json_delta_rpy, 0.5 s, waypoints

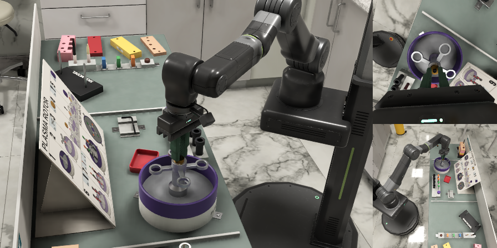R 277 679 173, 0 0 -100, 42 91 0, 16. Base. Camera -34 1623 932, 25 -79 -56, -95 -32 4

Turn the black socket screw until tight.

{"arm": {"position": {"x": 0.2, "y": -0.5, "z": 0.6}, "rotation": {"roll": 0.0, "pitch": 0.3, "yaw": 69.5}}, "base": {"forward": -0.2, "left": 0.0, "turn_left": 0.0}}
